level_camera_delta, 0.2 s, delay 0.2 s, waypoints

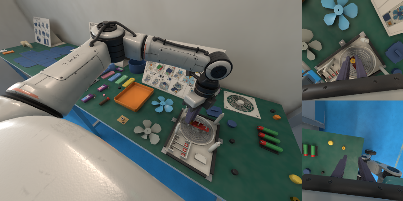R 413 309 -47, 0 100 0, -51 0 -86, 40. L 179 391 260, 0 100 0, 85 0 53, 18. Base. Head 32 46. Camera 446, 0 72 70, 100 0 0

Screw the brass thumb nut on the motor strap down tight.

R500500500500502500500 L500500500500503500510 B500500500
